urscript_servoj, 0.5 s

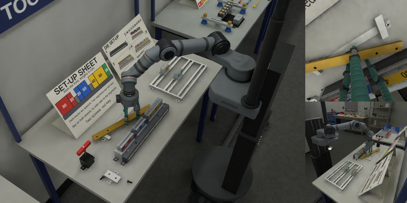R joints 10 -61 75 58 -11 52 25, 514 365 875, 0 5 -100, 19 -98 -5, 66. Torso joints 887. Base. Camera -221 1310 2295, 36 -58 -73, -85 -53 0
servoj([0.1679, -1.0644, 1.3137, 1.0083, -0.1905, 0.9110, 0.4301])
rq_move(123)
set_torso([0.887])
set_base([0.000, 0.000, 0.0000])

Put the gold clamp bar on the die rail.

servoj([0.1675, -1.0627, 1.3142, 1.0075, -0.1904, 0.9118, 0.4285])
rq_move(174)
